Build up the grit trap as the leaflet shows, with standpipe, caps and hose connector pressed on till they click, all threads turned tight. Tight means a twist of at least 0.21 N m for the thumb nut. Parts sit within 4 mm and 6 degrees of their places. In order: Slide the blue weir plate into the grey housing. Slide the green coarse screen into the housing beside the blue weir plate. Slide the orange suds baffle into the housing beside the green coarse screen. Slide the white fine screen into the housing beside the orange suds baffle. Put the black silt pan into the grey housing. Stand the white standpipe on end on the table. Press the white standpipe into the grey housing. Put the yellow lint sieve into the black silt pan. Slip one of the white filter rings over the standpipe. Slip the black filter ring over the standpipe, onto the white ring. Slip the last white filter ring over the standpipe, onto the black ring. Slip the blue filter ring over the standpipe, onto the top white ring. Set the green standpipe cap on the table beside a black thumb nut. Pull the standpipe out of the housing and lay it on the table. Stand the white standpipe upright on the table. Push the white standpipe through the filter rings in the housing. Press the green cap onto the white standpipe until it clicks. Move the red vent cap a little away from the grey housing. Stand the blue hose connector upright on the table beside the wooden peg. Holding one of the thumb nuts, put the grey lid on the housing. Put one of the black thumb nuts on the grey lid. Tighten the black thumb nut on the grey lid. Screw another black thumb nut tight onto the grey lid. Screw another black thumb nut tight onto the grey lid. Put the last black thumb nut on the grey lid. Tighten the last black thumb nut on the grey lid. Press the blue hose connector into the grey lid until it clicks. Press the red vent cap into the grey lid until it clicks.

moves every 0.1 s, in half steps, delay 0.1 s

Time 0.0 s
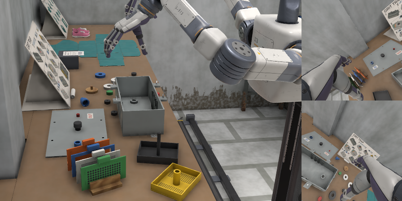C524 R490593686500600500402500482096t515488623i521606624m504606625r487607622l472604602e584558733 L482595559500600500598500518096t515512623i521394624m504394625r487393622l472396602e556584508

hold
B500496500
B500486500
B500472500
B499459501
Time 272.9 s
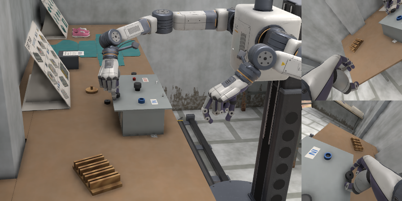C524 R468656617511599499492500400027t515518625i515576626m506543574r490540566l479539560e513602704 L555635527500600500598500518042t515482624i524424626m507425626r490460566l478460559e658608529

R504474502502500511500
R504474502502500511500
R504474499499500511500
R504482499499500508500
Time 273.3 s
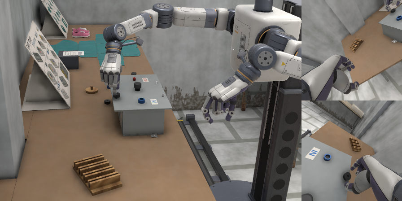C524 R468650617501600500492500400027t515518625i515576626m506543574r490540566l479539560e513596709 L555635527500600500598500518042t515482624i524424626m507425626r490460566l478460559e658608529

R501492502
hold
hold
hold
Rt500499500i500501500
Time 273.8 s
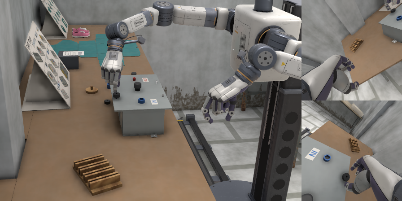C524 R468649618500600500492500400027t515518625i515576626m506543574r490540566l479539560e513595709 L555635527500600500598500518042t515482624i524424626m507425626r490460566l478460559e658608529

Rt499493501i501509501m500501511
Rt499482501i504519501m499511532
Rt500475499i507525499m499540547
Rt500477497i506519497m501561537
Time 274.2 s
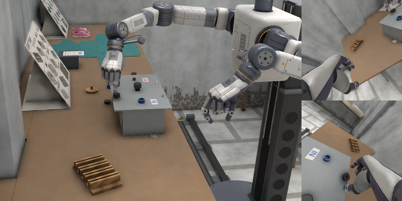C524 R469649618500600500492500400058t515502626i519595627m505555608r490540566l479539560e513595709 L555635527500600500598500518042t515482624i524424626m507425626r490460566l478460559e658608529

Ri505511497m501544518
Rm501527502
hold
hold
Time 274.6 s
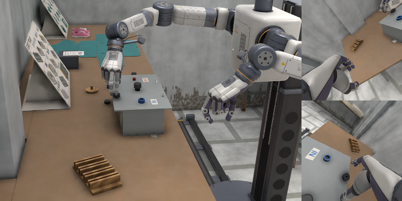C524 R469649618500600500492500400096t515488623i523601626m506604625r490540566l479539560e513595709 L555635527500600500598500518042t515482624i524424626m507425626r490460566l478460559e658608529

Rm500502500
Rt500516502i500492500m500489500
Rt500517502i500491500m500488500
Rt500515501m500488500
Rt500510500i500492499m500488500
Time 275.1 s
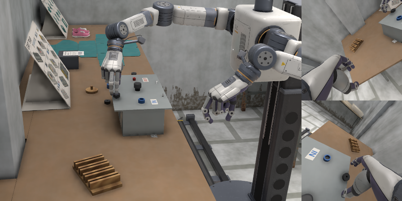C524 R469649618500600500492500400081t515500625i523594626m506597625r490540566l479539560e513595709 L555635527500600500598500518042t515482624i524424626m507425626r490460566l478460559e658608529

Rt500511500i500490500m500488500
Rt500512500i500490500m500488500
Ri501489500m500489500
Rt500501500i500499500m500499500r500501500
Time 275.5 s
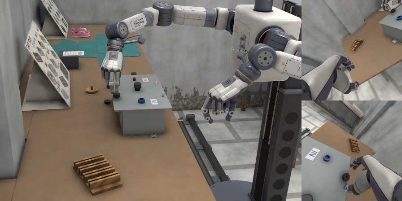C524 R469649618500600500492500400055t515513625i523583626m506583625r490540566l479539560e513595709 L555635527500600500598500518042t515482624i524424626m507425626r490460566l478460559e658608529

Rt500500499i500497500m500497500
Rt500502499i500498499m500498499
Rt501508499i500494499m500494499r500500498l500500498
Rt500501500i500499500m500499500r499500500l500499500
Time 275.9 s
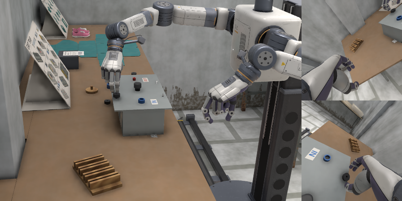C524 R469649618500600500492500400044t515518624i524577625m506576625r491541566l479539560e513595709 L555635527500600500598500518042t515482624i524424626m507425626r490460566l478460559e658608529

Rt500505500i500497500m500497500r500500499l500500499
Rt500497501i500500501m500501501r500500501l500500501
Ri500499500
Rt500497500
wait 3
R500510500
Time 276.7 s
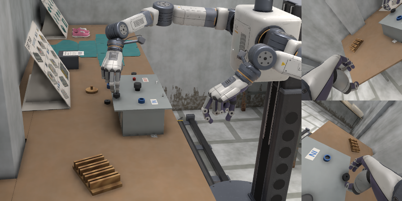C524 R469649618500600500492500400042t515518624i524575625m506575626r490540566l479539559e513595709 L555635527500600500598500518042t515482624i524424626m507425626r490460566l478460559e658608529

R500528500
R500538500
R500534500
R500522500
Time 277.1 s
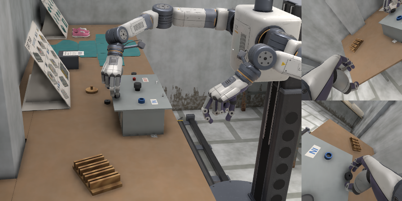C524 R469655618500600500492500400042t515518624i524575625m506575626r490540566l479539559e513597709 L555635527500600500598500518042t515482624i524424626m507425626r490460566l478460559e658608529

hold
R501502504
R502500517
R492500525
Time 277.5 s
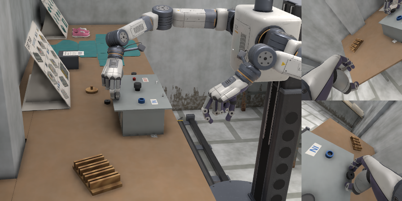C524 R469657619500600500492500400042t515518624i524575625m506575626r490540566l479539559e513599711 L555635527500600500598500518042t515482624i524424626m507425626r490460566l478460559e658608529

R476500518
R466500519
R470500526
R483500536i499494499
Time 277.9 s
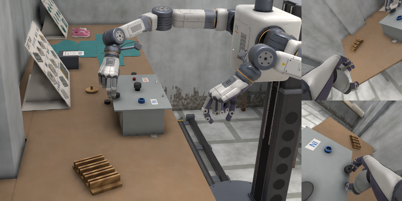C524 R464656622500600500492499400045t515518624i524580626m506575626r490540566l479539559e513600711 L555635527500600500598500518042t515482624i524424626m507425626r490460566l478460559e658608529

R503502540i499492499
R525500532i500491499
R540500516
R547500499i501498500
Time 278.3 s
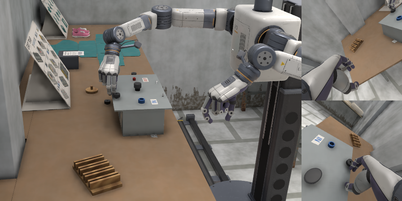C524 R465656629500600499491499400040t515518624i523572624m506575626r490540566l479539559e513600718 L555635528500600500598500518042t515482624i524424626m507425626r490460566l478460559e658608529

R546500492i501502501
R547504484502498499500i500503501
R542508472i500503501m502506501
R521508460m502510502
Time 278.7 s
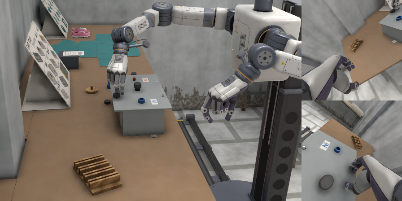C524 R474655628499600499490499400037t515518624i524573625m505567623r490540566l479539559e513598724 L555635528500600500598500518042t515482624i524424626m507425626r490460566l478460559e658608529

R496508459i500502500m502512503
R473506468m502513503
R459504486m501510502
R452502499
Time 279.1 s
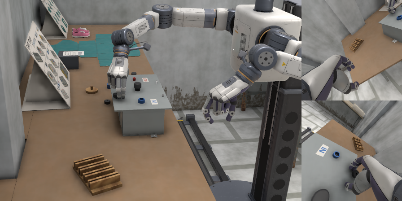C524 R473656621500600500492500400044t515518624i524575626m508580626r490540566l479539559e513599717 L555635527500600500598500518042t515482624i524424626m507425626r490460566l478460559e658608529

R454500505m499500500
R458498512m498497499
R468500525i499495499m498494499
R483500536i499493499
